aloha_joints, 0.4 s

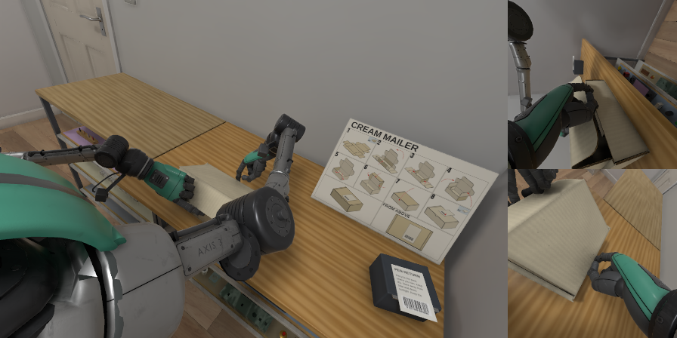R joints 69 10 -50 47 69 -87 -67, 591 -78 846, -2 -25 -97, -6 97 -24, 0, tips 33 78 94, 24 109 122, 5 41 64, -10 37 59, -22 37 54. L joints 11 37 -39 130 31 -49 -53, 409 19 850, 68 -6 -73, 4 100 -6, 0, tips 33 -78 95, 30 -110 121, 5 -40 64, -10 -37 59, -22 -37 54. Torso joints 257. Base. Camera 96 -361 1354, 67 41 -62, 60 -79 14
[0.191, 0.653, -0.676, 2.263, 0.544, -0.850, -0.917, 0.00, 0.033, -0.078, 0.095, 0.030, -0.110, 0.121, 0.005, -0.040, 0.064, -0.010, -0.037, 0.059, -0.022, -0.037, 0.054, 1.208, 0.181, -0.874, 0.814, 1.210, -1.512, -1.175, 0.00, 0.033, 0.078, 0.094, 0.024, 0.109, 0.122, 0.005, 0.041, 0.064, -0.010, 0.037, 0.059, -0.022, 0.037, 0.054, 0.257, 0.000, 0.000, 0.000]

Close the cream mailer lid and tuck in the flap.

[0.226, 0.636, -0.671, 2.221, 0.449, -0.730, -0.976, 0.00, 0.032, -0.078, 0.094, 0.028, -0.109, 0.122, 0.005, -0.040, 0.064, -0.010, -0.037, 0.059, -0.022, -0.037, 0.054, 1.206, 0.181, -0.876, 0.816, 1.213, -1.519, -1.183, 0.00, 0.033, 0.078, 0.095, 0.030, 0.111, 0.121, 0.005, 0.040, 0.064, -0.010, 0.037, 0.059, -0.022, 0.037, 0.054, 0.257, 0.000, 0.000, 0.000]
